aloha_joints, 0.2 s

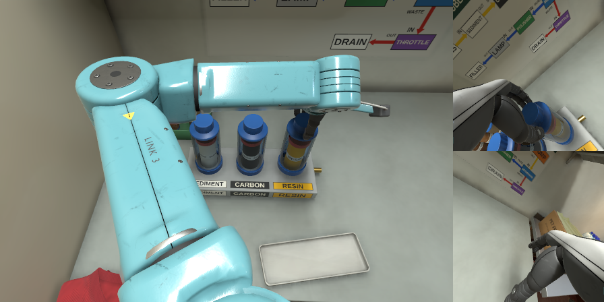R joints 95 37 -90 123 53 -88 87, 460 -105 258, 0 0 -100, 100 0 0, 96, tips 15 -12 123, 21 106 124, 4 106 125. L joints 86 64 -87 119 47 -85 89, 489 329 219, 0 -1 -100, -85 -52 0, 51, tips 15 -14 124, 21 -79 125, 4 -79 125. Torso joints 353. Base. Camera 70 256 671, 48 32 -82, 53 -85 -2
[1.499, 1.122, -1.510, 2.078, 0.823, -1.490, 1.551, 0.53, 0.015, -0.014, 0.124, 0.021, -0.079, 0.125, 0.004, -0.079, 0.125, 1.657, 0.637, -1.563, 2.155, 0.924, -1.545, 1.524, 1.00, 0.015, -0.012, 0.123, 0.021, 0.106, 0.124, 0.004, 0.106, 0.125, 0.353, 0.000, 0.000, 0.000]

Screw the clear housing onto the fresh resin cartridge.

[1.482, 0.974, -1.476, 1.988, 0.849, -1.791, 1.897, 0.43, 0.015, -0.020, 0.124, 0.021, -0.074, 0.125, 0.004, -0.075, 0.125, 1.657, 0.637, -1.562, 2.156, 0.925, -1.545, 1.525, 1.00, 0.015, -0.012, 0.123, 0.021, 0.106, 0.124, 0.004, 0.106, 0.125, 0.353, 0.000, 0.000, 0.000]
